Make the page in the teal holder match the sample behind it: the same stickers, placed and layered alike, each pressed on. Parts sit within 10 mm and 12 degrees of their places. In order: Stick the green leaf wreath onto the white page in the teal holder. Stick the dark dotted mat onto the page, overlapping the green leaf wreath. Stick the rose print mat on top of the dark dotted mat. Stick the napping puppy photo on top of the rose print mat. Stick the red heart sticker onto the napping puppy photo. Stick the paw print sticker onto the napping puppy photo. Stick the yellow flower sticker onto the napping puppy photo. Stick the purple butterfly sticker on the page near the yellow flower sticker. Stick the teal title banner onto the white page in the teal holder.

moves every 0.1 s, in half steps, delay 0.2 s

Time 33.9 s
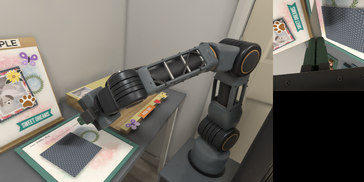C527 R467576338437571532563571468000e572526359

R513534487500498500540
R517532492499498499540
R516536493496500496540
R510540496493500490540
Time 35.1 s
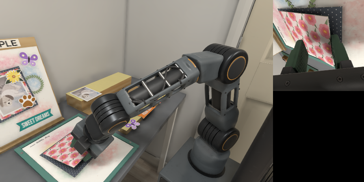C527 R469597333457588522578548460049e564529357

R496510501483500472510
R497510503484500473500
R497510503487500473500
R497508503489500475500
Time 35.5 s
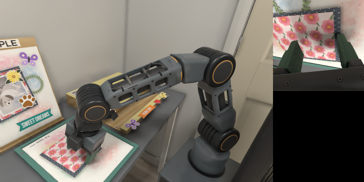C527 R468600333482598508587520456069e554533357

R499506501489500477500
R499504501493500487500
hold
hold
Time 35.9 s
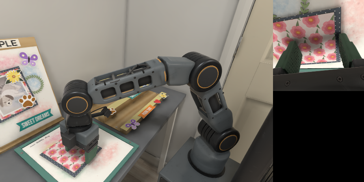C527 R468601334498600501589502455069e549536357

R500504500
R500508500
hold
hold
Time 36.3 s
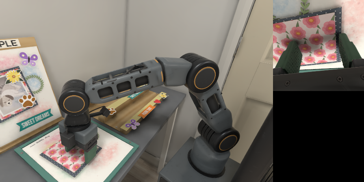C527 R468601334500600500589500455069e548537357

R500488500
R501472501
R500448506503502506500
R497432517507502513495
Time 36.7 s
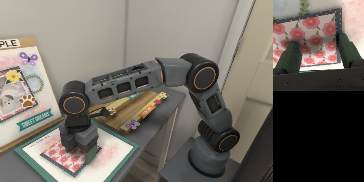C527 R468601334500600500589500455069e548537357

R497428542513502521500
R498438569517502528490
R500456591518504533500
R498476600518504533495
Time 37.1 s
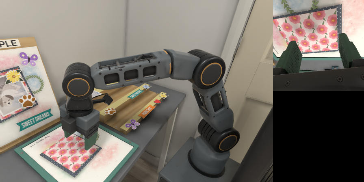C527 R467588338490599505588511454068e553533359

R497486605520504531500
R498488606521504533496
R500488607520504534500
R498488606520504534500
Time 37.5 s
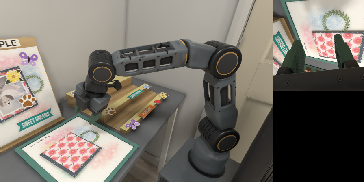C527 R467582359467593519581538455054e566527365

R498490606520504534500
R498492603518504533500
R494502599517502528500
R489514588514502523500
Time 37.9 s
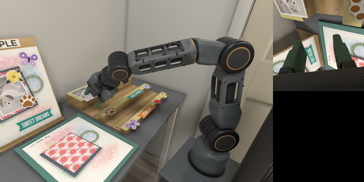C527 R466579382446578532567563460050e576524369

R483526562
R482530535
R487520518501502501500
hold
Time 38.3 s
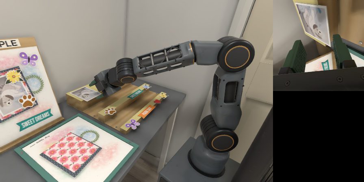C527 R464582400435565539555576466050e576524371

hold
hold
R490514507
R480526514501498499500
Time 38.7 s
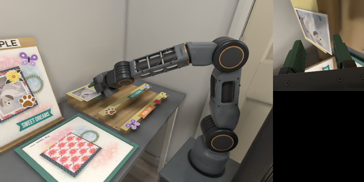C527 R462584402435564540554577466050e574525372

R476530516
R482520513
R487506507
R496492501500500500460
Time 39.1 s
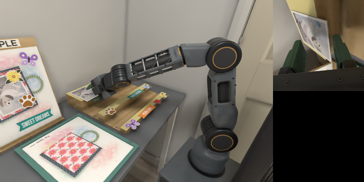C527 R459588405435564540555576467050e569526373

R500488500500500500460
R500488500500500500460
R500488500
R501484501500500500461
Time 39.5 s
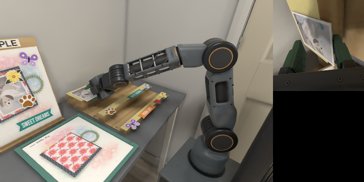C527 R457588406435564540555576467049e568526373

R504488499
R504484499
R504482496
R504478496
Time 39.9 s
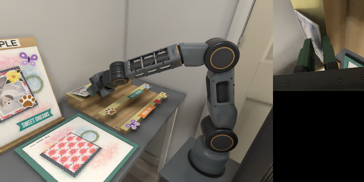C527 R458586406435565540555576466013e569526373

R508476494
R511470494
R513464493
R514462492
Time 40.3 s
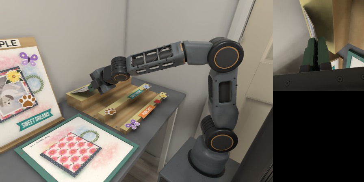C527 R459579405434564540554577467003e573525372

R517460489
R517456489
R510472493
hold
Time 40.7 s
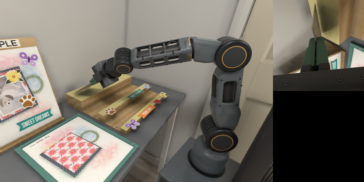C527 R462571403435564540555577467000e577524371

hold
hold
R514500480
R528498458
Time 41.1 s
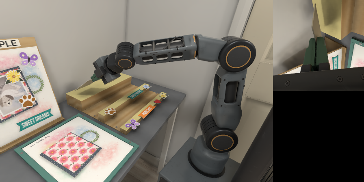C527 R463568402435565540555576466000e578524371

R535496434499498499500
R531502421497496497500
R521508411499496496500
R510514405499496496500
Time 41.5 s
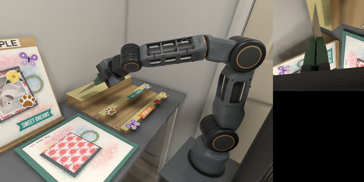C527 R469568391435565539556576467000e584523369

R497518401497496497500
R489520401497496497500
R485520402
R485520402497496497500
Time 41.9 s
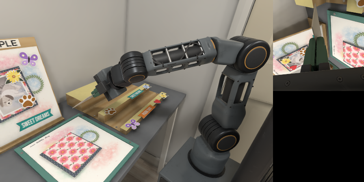C527 R471570371436567536559574467000e585523368

R486520404497496497500
R485522405499496496500
R486526412499496496500
R487532425497496497500
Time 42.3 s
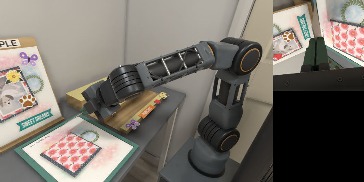C527 R468575350436569534561572468000e578524364

R490536450
R494540475500498500528
R504534487
R511528492499500499540
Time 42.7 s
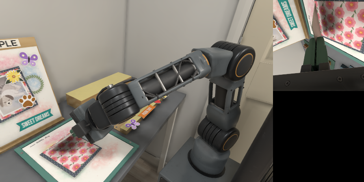C527 R465582336437570533563571468000e570526358

R513530493497500497540
R511528494497500497540
R508528497496500493536
R504530499493500487500
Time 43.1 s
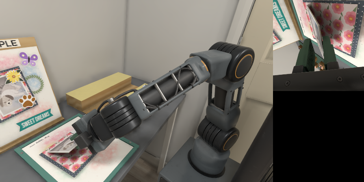C527 R467589334437571532563570468023e569527357

R499528501490500482500
R496524501489500477500
R496520504487500473500
R496516504484500470500
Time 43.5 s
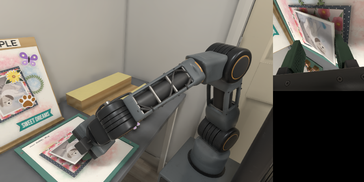C527 R468595334445579528570561464054e567528357

R496514504483500466500
R496512501483500466505
R496510501483500469500
R496510501484500473515
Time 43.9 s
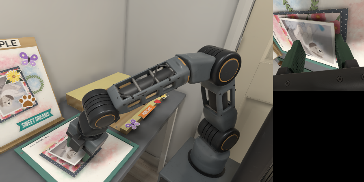C527 R467598334466592518582538458054e560530356

R497510503486500475500
R497508503486500475500
R497506503487500476500
R496506501489500477500
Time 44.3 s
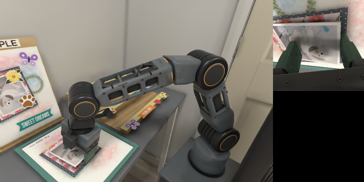C527 R466600334486599507588515455069e553534357

R499504501492500486500
R500506500497500494500
hold
R500500500
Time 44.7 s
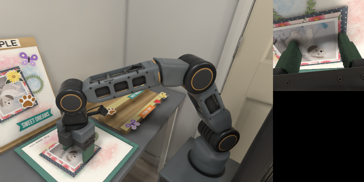C527 R466601335500600500589500455069e546538357

hold
R499504501
R500508500
hold
hold
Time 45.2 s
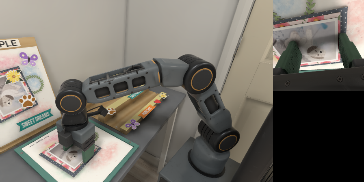C527 R466602335500600500589500455069e546538357

R500494500
R501478501
R508452509
R518438521500500500495
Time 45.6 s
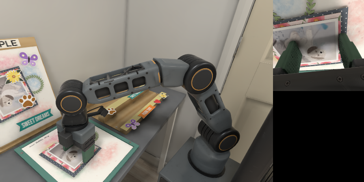C527 R466601335499600500589501455069e546538357

R538446544
R556464565500502500490
R568480576
R571494582500502500493
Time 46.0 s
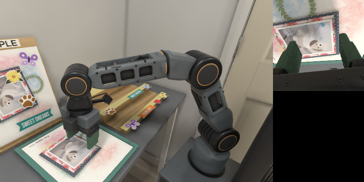C527 R470591340500600500589501455069e552534360

R572500584501502499500
R573500582501502499495
R572500581501502499500
R572500584501504499495
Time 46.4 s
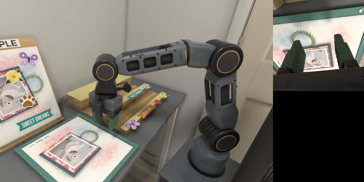C527 R485588357499600500588501453054e568526367

R572500584
R572498584500502500497
R571500582500502500500
R572500584501502499500
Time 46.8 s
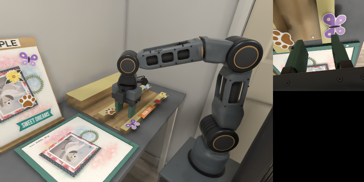C527 R500588375499600500587501451044e584523370

R572500584501502499500
R572500584501502499500
R572500584501502499500
R571502582501502499500
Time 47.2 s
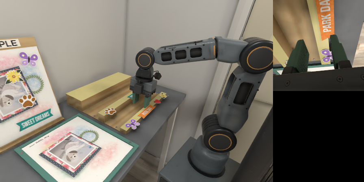C527 R516588393499600500586501450041e595523368

R566508578501502499500
R559516568501502499500
R541526547
R521532527
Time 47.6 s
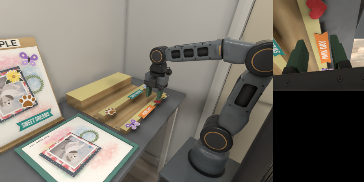C527 R531589410499600499586500448041e599523363

R510524513
hold
hold
hold
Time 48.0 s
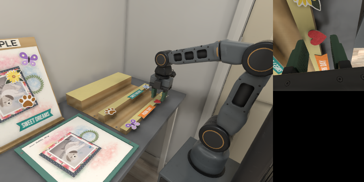C527 R537595417500600499585500448041e598523363

R499516504501502499500
R499530504
R500528503
R501516501
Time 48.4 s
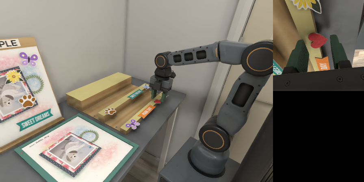C527 R537598418500600500585500447041e597523364

R499508501
hold
R500502500
R500502500500500500496
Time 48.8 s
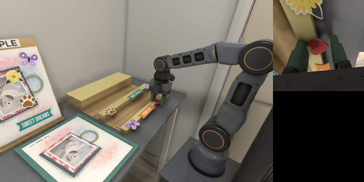C527 R537600418500600500585500447041e596523364

hold
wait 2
R501502499500500500496
hold
R500502500501500499496
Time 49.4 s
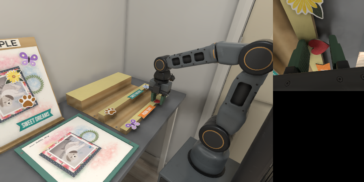C527 R536600418500600501585500447037e596523364

hold
R500500500500500500496
R500492500
R500482500
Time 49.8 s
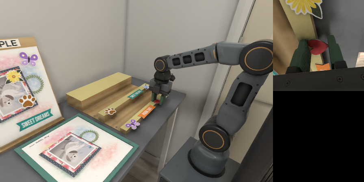C527 R537600418500600501585501447033e596523364

R497472497
R494468494
R496478496
hold
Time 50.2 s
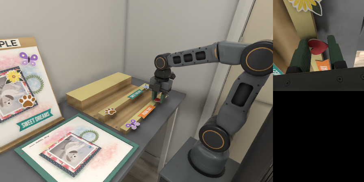C527 R537597418500600501585501447033e597523363

R500500500
hold
R497496497
R482484484500498500500
R465472467500496500500
